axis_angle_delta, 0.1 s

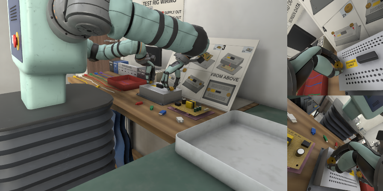R 479 -73 886, 0 1 -100, -94 34 1, 17, tips 12 24 104, 20 54 105, 5 52 104. L 479 78 884, -1 -1 -100, -90 -43 2, 16, tips 13 -24 104, 20 -54 106, 5 -52 105. Base. Camera -141 -713 1144, 56 76 -32, 80 -60 -1

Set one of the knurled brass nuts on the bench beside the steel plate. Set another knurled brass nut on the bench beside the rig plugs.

right position: -0.1 0.0 0.2; rotation: -0.07 -0.02 1.00 9.0; gripper: 0.1; thumb: 0.4 1.7 -0.6; index: -0.1 -0.8 -0.3; middle: 0.0 -0.5 -0.2
left position: 0.0 -0.1 0.1; rotation: 0.08 -0.10 0.99 8.6; gripper: 0.1; thumb: 0.2 -1.6 -0.5; index: -0.2 1.2 -0.4; middle: 0.0 0.6 -0.2
base: 0.0 0.0 0.0
